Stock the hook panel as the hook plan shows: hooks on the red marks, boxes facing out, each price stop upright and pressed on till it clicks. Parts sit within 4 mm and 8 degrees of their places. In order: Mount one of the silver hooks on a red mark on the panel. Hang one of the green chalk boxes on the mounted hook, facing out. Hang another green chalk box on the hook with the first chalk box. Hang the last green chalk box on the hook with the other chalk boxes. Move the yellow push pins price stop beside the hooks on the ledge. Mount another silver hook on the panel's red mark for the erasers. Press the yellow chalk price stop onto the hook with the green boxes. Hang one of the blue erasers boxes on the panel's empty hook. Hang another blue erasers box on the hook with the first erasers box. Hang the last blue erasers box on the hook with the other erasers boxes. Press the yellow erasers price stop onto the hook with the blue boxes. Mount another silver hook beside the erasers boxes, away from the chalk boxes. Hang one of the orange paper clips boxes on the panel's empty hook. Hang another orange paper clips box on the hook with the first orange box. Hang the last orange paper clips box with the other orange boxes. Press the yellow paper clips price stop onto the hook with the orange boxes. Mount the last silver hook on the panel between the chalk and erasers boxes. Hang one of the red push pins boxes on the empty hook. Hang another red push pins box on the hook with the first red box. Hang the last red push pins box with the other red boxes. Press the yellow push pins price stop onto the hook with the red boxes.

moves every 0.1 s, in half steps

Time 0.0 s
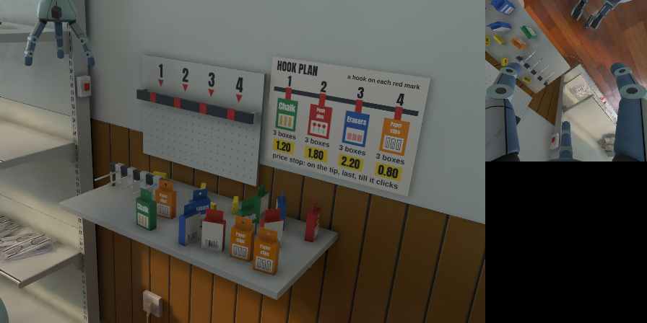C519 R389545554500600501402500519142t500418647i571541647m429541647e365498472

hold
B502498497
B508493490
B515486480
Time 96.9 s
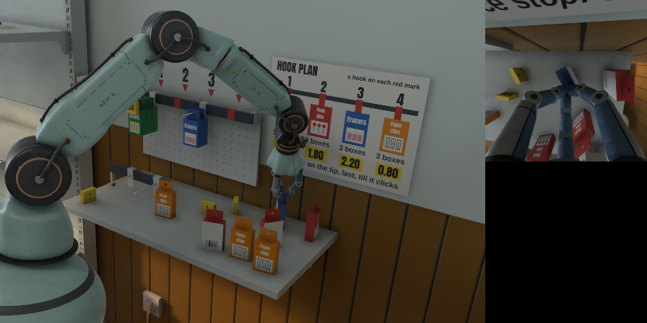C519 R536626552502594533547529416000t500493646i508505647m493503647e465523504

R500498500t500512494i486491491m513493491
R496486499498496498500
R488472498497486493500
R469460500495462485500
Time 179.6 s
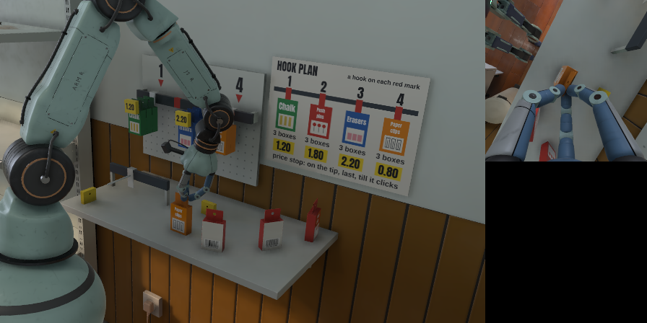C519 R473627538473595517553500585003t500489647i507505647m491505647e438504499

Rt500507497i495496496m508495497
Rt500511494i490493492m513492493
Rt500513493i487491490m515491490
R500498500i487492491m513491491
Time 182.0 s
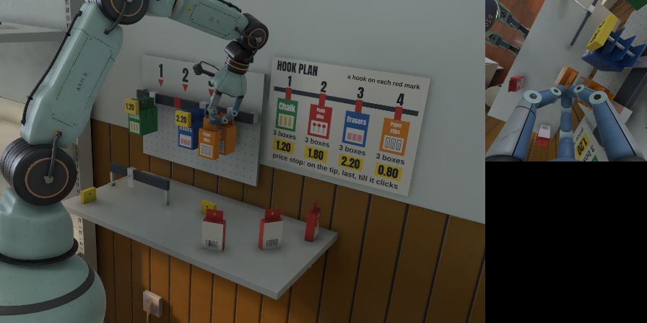C519 R488581564471594516552502586000t500491647i506504646m494504646e438506502

R514500523
R517498526m512490491
R515500525
R512500521
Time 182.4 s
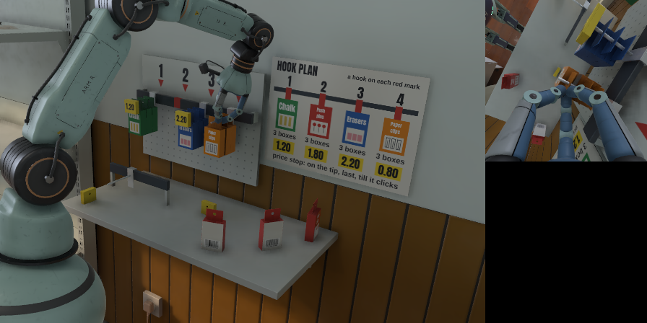C519 R491581569470594515551502586000t500491647i506504646m494504646e442509506

R506500509
R502500502
hold
hold
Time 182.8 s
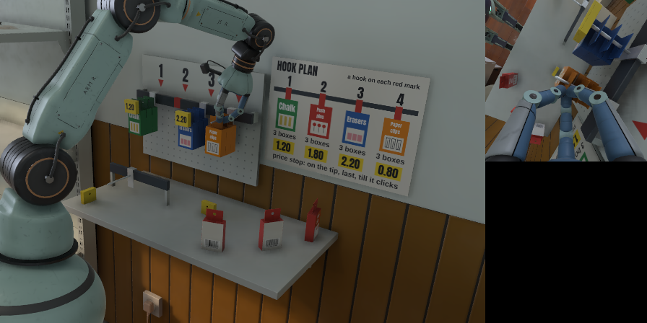C519 R492581570471594516552502586000t500491647i506504646m494504646e443510507

Rt500506497i494496496m506495496
Rt500501500i499500500m501500500
Rt500498500i502501500m498501500
Rt500496500i504502500m496502500
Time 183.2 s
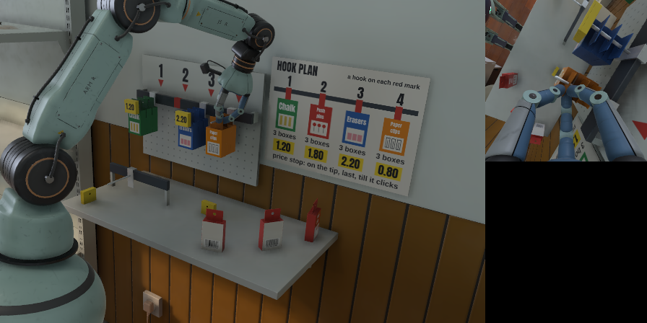C519 R492581570471594516552502586003t500489647i507505646m493505647e443510507

Rt500496499m496502499
hold
Ri502501500m497501500
Ri502501500
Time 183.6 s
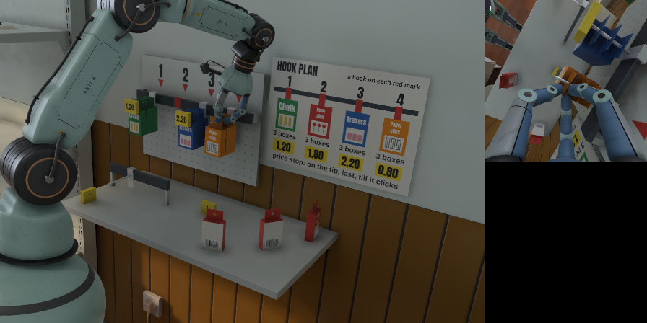C519 R492581570471594516552502586010t500486646i510507646m489507646e443510507

R502494498
R507482495
R507470487498506500500
R505466474498516502500
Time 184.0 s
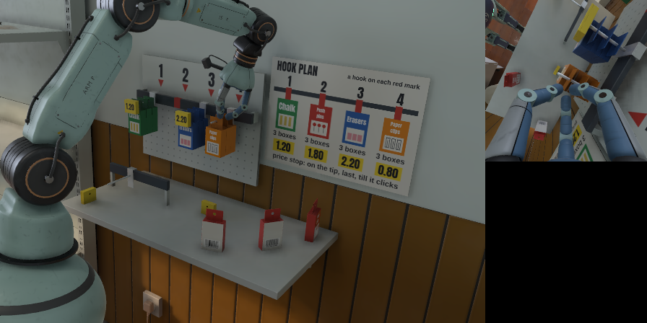C519 R493577568471594516555503584012t500486646i512507646m488507646e443510506

R502480460493538503500i501500500
R497512444489570506500
R490540445486592509500
R490560455487598514500
